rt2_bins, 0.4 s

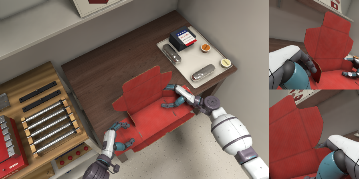R 591 -234 770, 33 84 -42, 91 -17 38, 46, tips 31 28 152, 30 95 155, 6 93 154. L 513 23 814, 1 -79 -62, -97 15 -21, 52, tips 21 -22 153, 30 -94 155, 6 -94 155. Base. Camera 263 86 1754, 42 -20 -89, -51 -86 -5

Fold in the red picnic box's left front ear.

0 128 128 128 128 128 128 146 128 128 128 128 128 128 128 128 128 108 144 138 142 84 100 140 128 128 128 128 127 128 128 127 128 128 128 128
